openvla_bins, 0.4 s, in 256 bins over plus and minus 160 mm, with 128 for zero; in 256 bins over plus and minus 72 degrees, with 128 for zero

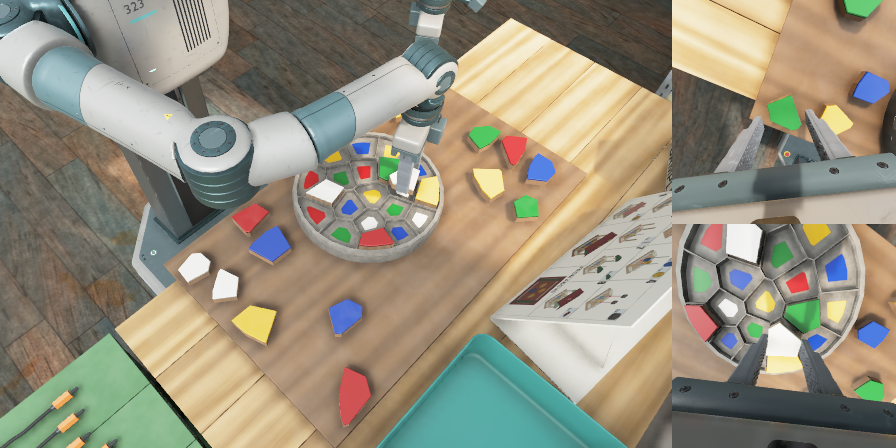R 139 -95 992, 0 53 85, 41 -77 49, 51. L 197 -352 1178, 0 53 85, -23 82 -52, 66. Base. Camera 879, 0 -54 -84

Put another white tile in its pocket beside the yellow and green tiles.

129 134 139 128 128 128 81 128 137 143 128 128 128 132 128 128 128
